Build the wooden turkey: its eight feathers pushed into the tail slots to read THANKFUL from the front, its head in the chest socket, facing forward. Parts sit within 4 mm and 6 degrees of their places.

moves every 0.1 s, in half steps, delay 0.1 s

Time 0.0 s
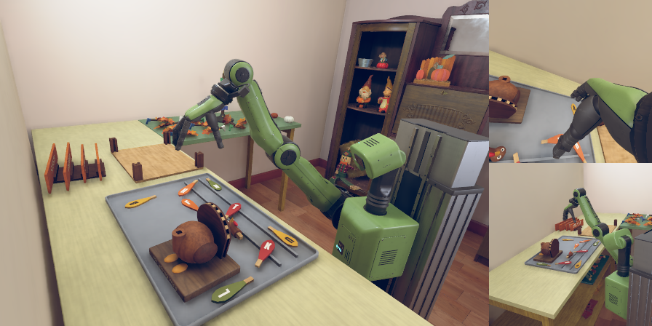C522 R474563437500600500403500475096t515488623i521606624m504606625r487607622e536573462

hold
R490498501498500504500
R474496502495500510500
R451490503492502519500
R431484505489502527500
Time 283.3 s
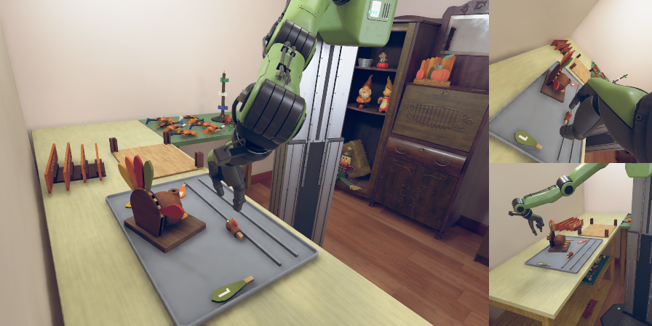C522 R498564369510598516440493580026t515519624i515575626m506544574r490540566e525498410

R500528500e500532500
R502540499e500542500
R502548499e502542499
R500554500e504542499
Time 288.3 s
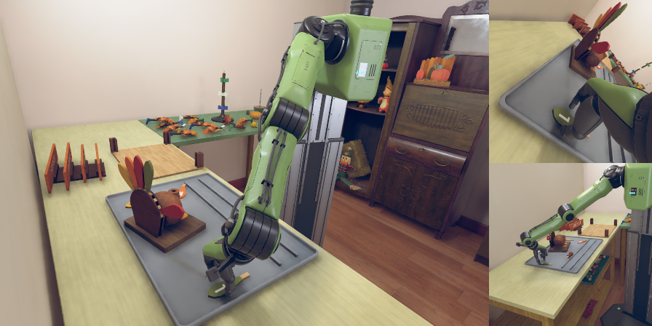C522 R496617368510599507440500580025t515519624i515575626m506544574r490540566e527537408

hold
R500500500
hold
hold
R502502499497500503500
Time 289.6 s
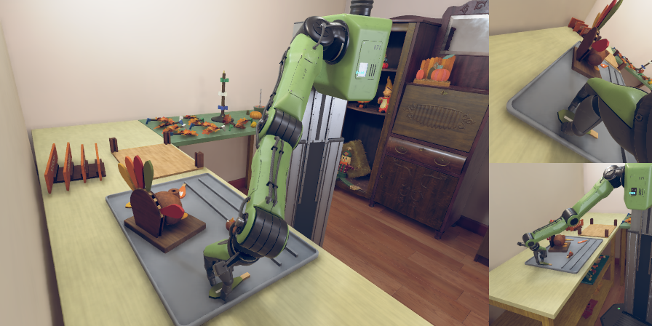C522 R495618367501600499439501579017t515524625i515568626m506544574r490540566e525544414

Rt500509498i501492498
R500498500i501493499m500500497r500500497
R500496500t501508499m500500498
hold
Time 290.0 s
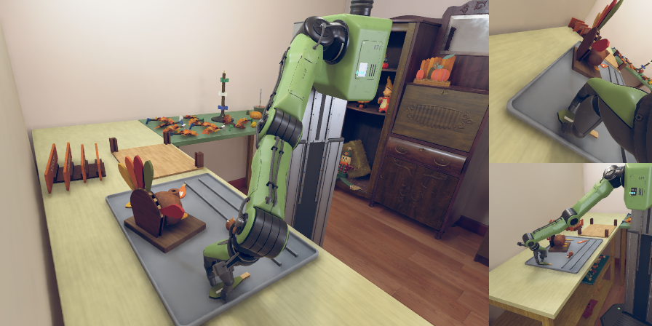C522 R495618366501600499439501579013t515527624i515566625m506544570r490540562e525544414

R502498499i501494499m500500499r500501499
R500498500t501506498i501493498m500500499
R500498500t501508498i501491498m500500498r500501498
Rt501510498i501491498
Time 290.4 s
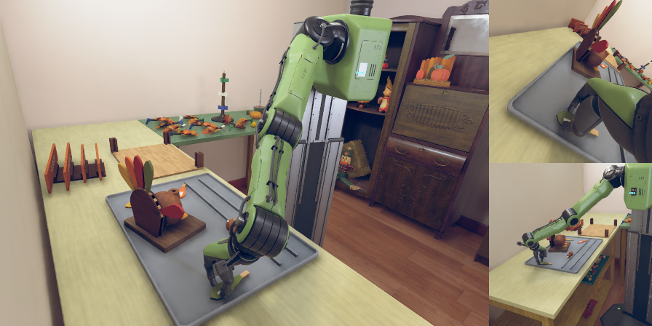C522 R495617366501600499439501579011t515528624i516564625m506544569r490541561e525544414

Rt501512497i501490497m500501498r500500498
Ri501489497m500501498
Rt501512497i501488497r500501498
R500496500t501514496i501487496m500500498
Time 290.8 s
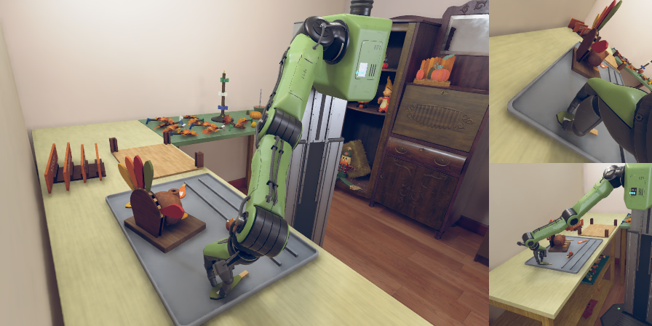C522 R495617366501600499439501579009t515530624i516563625m506545566r490542559e525544414

R501486502501500502500i502486495m500500498r500501498
R503474501503500503500t502515496
R504464494501498502500
R508456482496496501500
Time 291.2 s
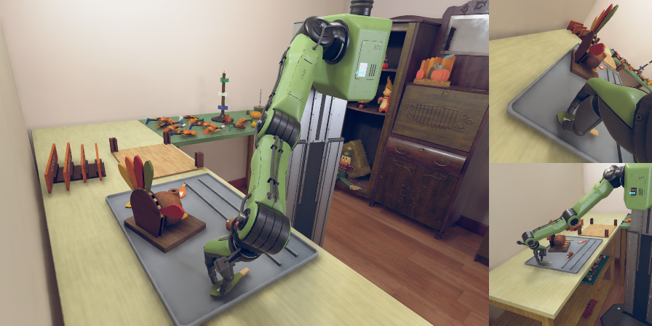C522 R495614366499600500439500579009t515530624i516562625m506545564r490543557e524545415

R516450458485492501500
R524448433476488498500i502486495m500501499r500500499
R532448415469486497500
R536450408464484494500
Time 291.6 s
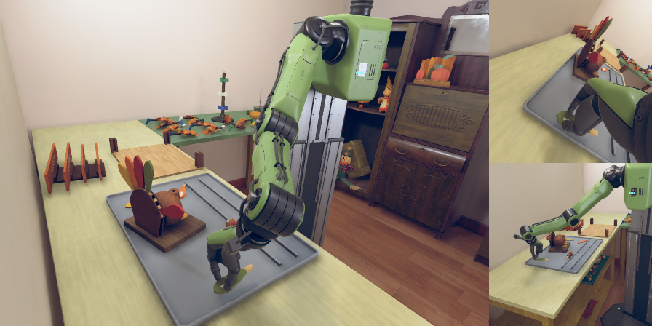C522 R499603355500599487434509574009t515530624i516562625m506545563r490543556e524544414

R536454403462482495500
R538456402459482494500
R536460408462484495500
R532462415464484494500
